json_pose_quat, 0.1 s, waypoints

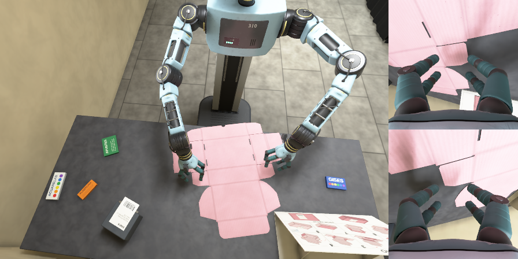R 675 -152 814, 34 28 -90, -10 96 26, 49, tips 19 -33 131, 19 33 131, -19 33 131, -19 -33 131. L 576 208 813, 24 -27 -93, 7 96 -27, 50, tips 19 33 131, 19 -33 131, -19 -33 131, -19 33 131. Base. Camera 961 -89 1807, -47 -8 -88, -12 99 -3
{"right": {"position": [0.675, -0.152, 0.814], "rotation": [0.180, -0.027, 0.974, 0.138], "gripper": 0.049, "thumb": [0.019, -0.033, 0.131], "index": [0.019, 0.033, 0.131], "middle": [-0.019, 0.033, 0.131], "ring": [-0.019, -0.033, 0.131]}, "left": {"position": [0.576, 0.208, 0.813], "rotation": [0.124, 0.018, 0.982, -0.138], "gripper": 0.050, "thumb": [0.019, 0.033, 0.131], "index": [0.019, -0.033, 0.131], "middle": [-0.019, -0.033, 0.131], "ring": [-0.019, 0.033, 0.131]}, "base": [0.000, 0.000, 0.000]}

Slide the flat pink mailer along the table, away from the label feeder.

{"right": {"position": [0.675, -0.151, 0.786], "rotation": [0.183, -0.027, 0.973, 0.135], "gripper": 0.050}, "left": {"position": [0.575, 0.208, 0.785], "rotation": [0.131, 0.019, 0.981, -0.142]}}
